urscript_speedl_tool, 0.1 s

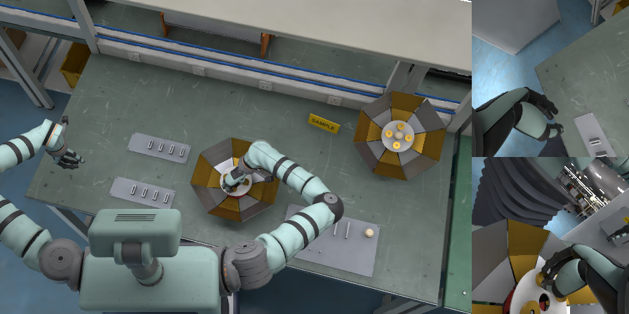R -30 1600 608, -2 100 -1, -92 -2 -38, 5, tips 9 31 103, 21 50 105, 5 45 102. L -542 1501 660, 59 80 -1, 80 -59 15, 16, tips 13 -25 105, 20 -54 105, 6 -54 106. Base. Camera 1718, -1 91 41, 100 1 0

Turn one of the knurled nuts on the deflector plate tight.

speedl(in_tool([0.004, 0.003, 0.000, 0.00, 0.00, 0.92]), a=5) # right
rq_move(249) # right
set_thumb([-0.002, -0.029, 0.010]) # right
set_index([0.011, 0.010, 0.011]) # right
set_middle([0.000, 0.000, 0.000]) # right
speedl(in_tool([0.000, 0.000, 0.000, 0.00, 0.00, 0.00]), a=5) # left
rq_move(202) # left
set_thumb([0.000, 0.000, 0.000]) # left
set_index([0.000, 0.000, 0.000]) # left
set_middle([0.000, 0.000, 0.000]) # left
set_base([0.000, 0.000, 0.00])
